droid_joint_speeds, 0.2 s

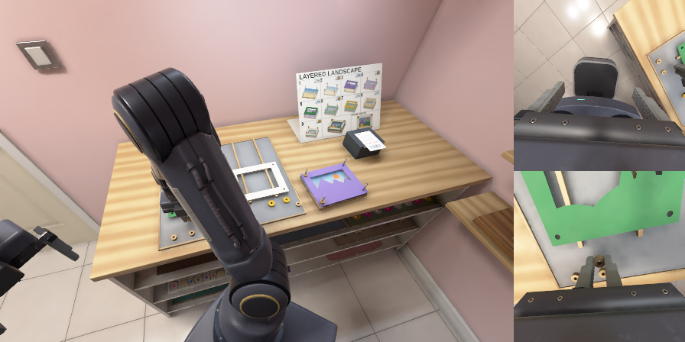R joints -24 30 -51 119 8 34 27, 370 -320 46, 0 1 -100, -82 -57 -1, 16. L joints -47 25 -5 86 -13 83 45, 377 -12 291, 0 0 -100, 0 -100 0, 110. Torso joints 479. Base. Head -64 48. Camera 7 -72 691, 29 -61 -74, -90 -43 0

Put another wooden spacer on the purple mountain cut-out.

[-0.56, -0.54, -0.54, -0.05, -0.48, 0.55, 0.25, 1.00, 0.00, 0.00, 0.00, 0.00, 0.00, 0.00, 0.00, 0.00, 0.000, 0.000, 0.000, 0.00, 0.00, 0.00]
